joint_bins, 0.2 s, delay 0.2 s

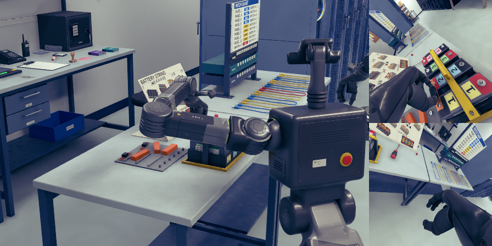R joints 119 89 -75 122 95 -88 25, 369 -369 205, 1 0 -100, 99 17 1, 32, tips 15 24 124, 24 71 126, 6 70 125, -10 40 66, -22 39 60. L joints 132 74 -111 116 108 -60 -5, 435 264 131, 0 -1 -100, -70 71 -1, 13, tips 15 -26 124, 15 -63 125, 7 -45 63, -10 -42 56, -22 -42 50. Torso joints 227. Base. Camera -1399 940 792, 90 -30 -31, -31 -95 0

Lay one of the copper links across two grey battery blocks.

128 128 128 128 128 128 128 85 128 128 128 128 128 128 128 128 128 128 128 128 128 128 128 126 130 127 130 126 131 128 0 128 128 128 128 128 128 128 128 128 128 128 128 128 128 128 128 128 128 128
